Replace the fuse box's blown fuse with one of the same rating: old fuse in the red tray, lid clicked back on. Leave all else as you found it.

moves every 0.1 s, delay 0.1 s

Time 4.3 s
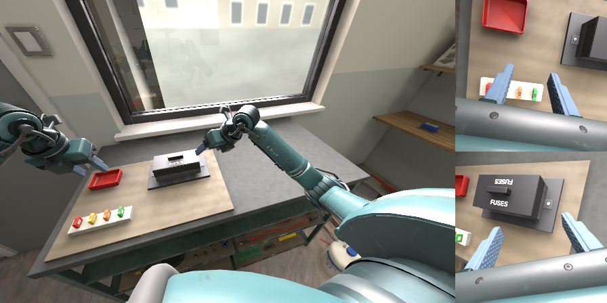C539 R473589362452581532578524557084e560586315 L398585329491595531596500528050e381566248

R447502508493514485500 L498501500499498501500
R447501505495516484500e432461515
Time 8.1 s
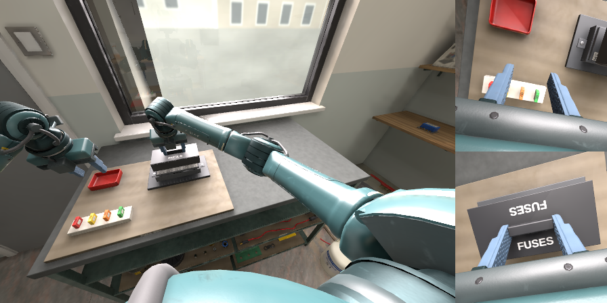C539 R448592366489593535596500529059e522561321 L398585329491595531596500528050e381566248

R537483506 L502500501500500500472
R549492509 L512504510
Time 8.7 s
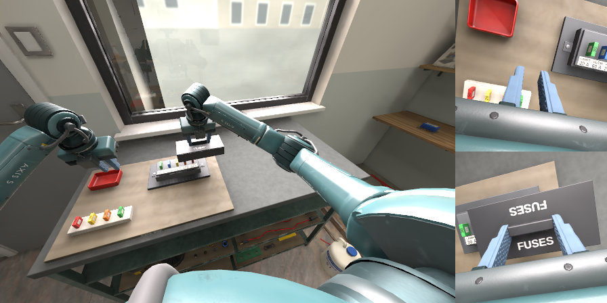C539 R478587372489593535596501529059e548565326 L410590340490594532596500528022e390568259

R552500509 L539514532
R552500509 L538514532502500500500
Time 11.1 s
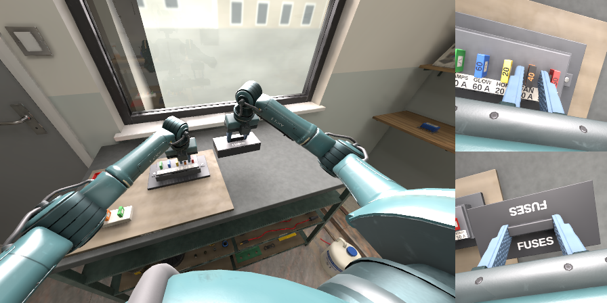C539 R509588377490593535596500529059e574566322 L455610369490593535596500528022e429567282

L500500499
L499500500500500501500
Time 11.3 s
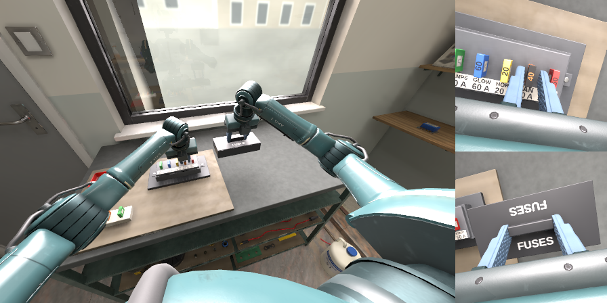C539 R509588377490593535596500529059e574566322 L455610368490593536596500528011e429568281

hold
hold
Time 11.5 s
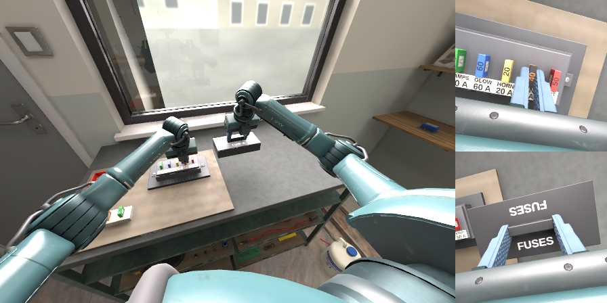C539 R509588377490593535596500529059e574566322 L455610368489593536596501528008e429568281

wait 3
L500494500
L500487500
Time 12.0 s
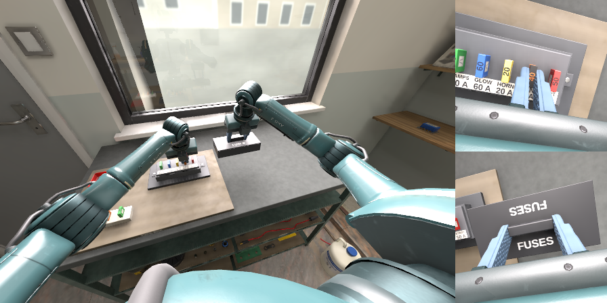C539 R509588377490593535596500529059e574566322 L455610368489593535596501528008e429568281

L501480500
L499474500
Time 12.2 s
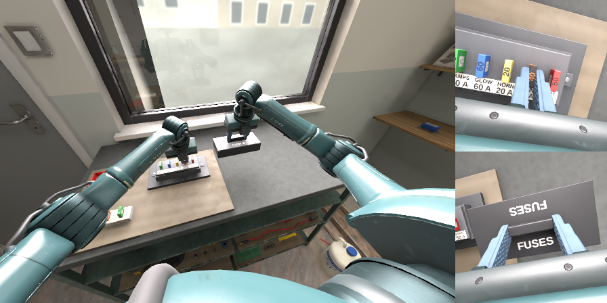C539 R509588377490593535596500529059e574566321 L455608368489593535596500528008e429566282

L492474498
L480475496
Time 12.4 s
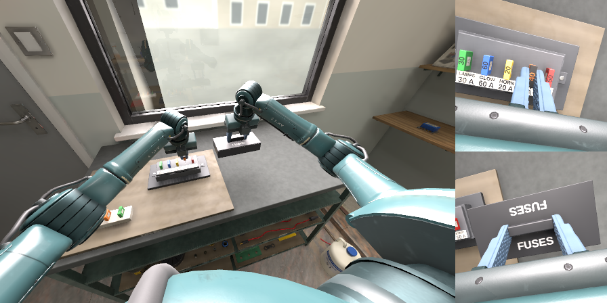C539 R509588377489593535596500529059e574566322 L453600368489593536596500528008e427564282

L465482493
L451494491
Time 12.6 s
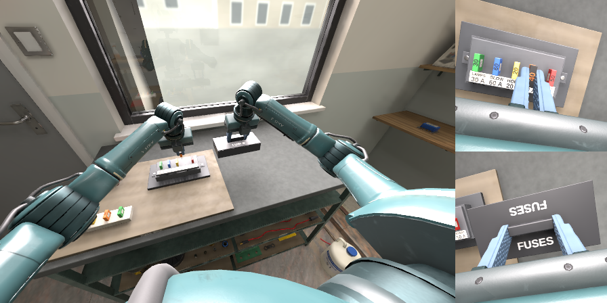C539 R509588377489593535596500529059e574566322 L447596367489593536596500528008e422563281

L445500490
L445501490500500499500
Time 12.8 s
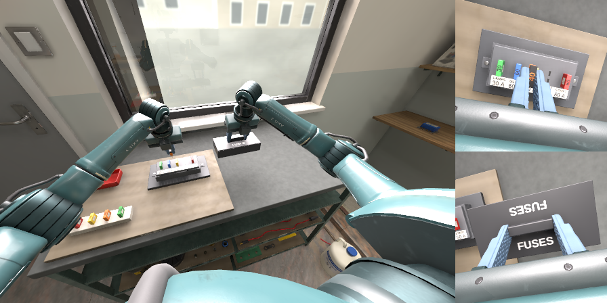C539 R509588377489593535596500529059e574566322 L437596366489593536596500528008e414564278

L445502490
L446504490
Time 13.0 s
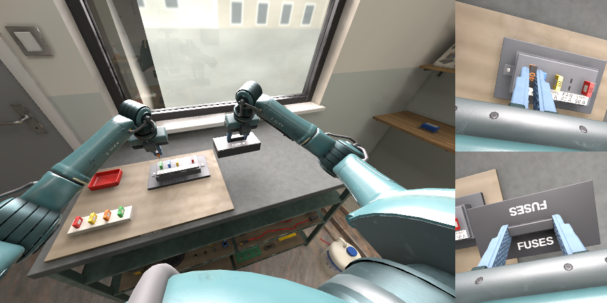C539 R509588377489593535596500529059e574566322 L423596363490593536596500528008e407564274

L446507490
L447511490e479505483
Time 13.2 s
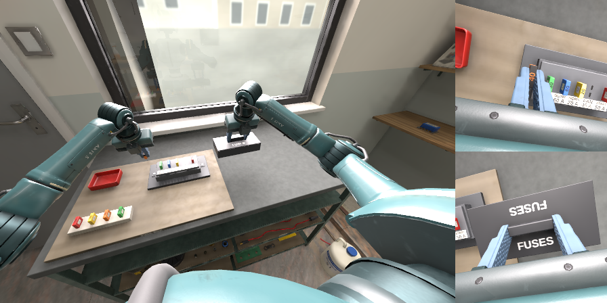C539 R509588377489593535596500529059e574566322 L414597361490593536596500528008e401565270

L447514490e482506483
L448516491
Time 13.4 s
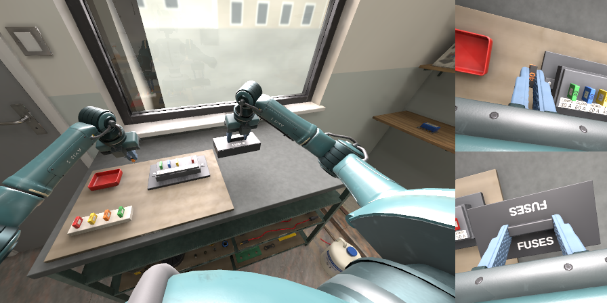C539 R509588377489593535596500529059e574566322 L400600359490593536596500528008e397566267

L447516491
L449516490
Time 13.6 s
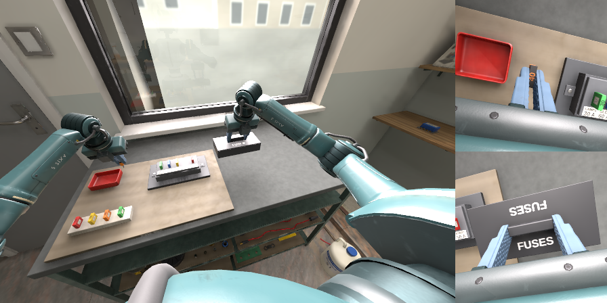C539 R509588377490593535596500529059e574566322 L391603357490593536596500528008e394566264

L457514492
L468510494
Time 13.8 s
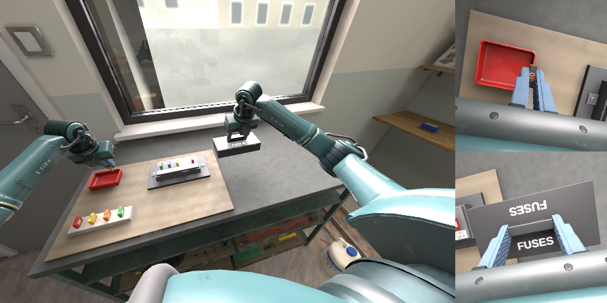C539 R509588377490593535596500529059e574566322 L380606355490593535596500528008e392566262

L483505497
hold
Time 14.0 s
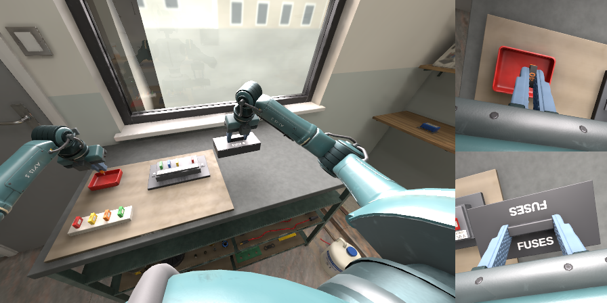C539 R509588377490593535596500529059e574566322 L374608354490593536596500528008e391566261

hold
hold
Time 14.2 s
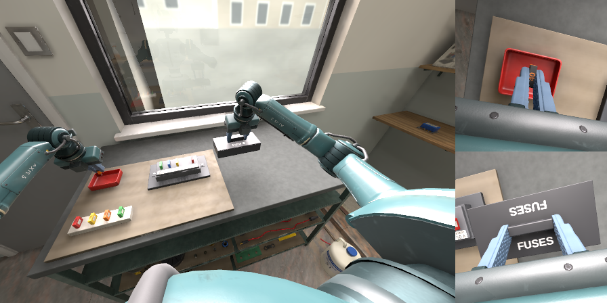C539 R509588377490593535596500529059e574566322 L374608354490593536596500528008e391566261

L502509499
L503518498
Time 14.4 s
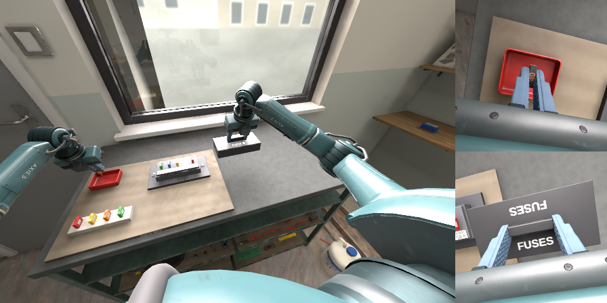C539 R509588377490593535596500529059e574566322 L374609354490593536596500528008e391566261

L503521497
L503518498501500500516
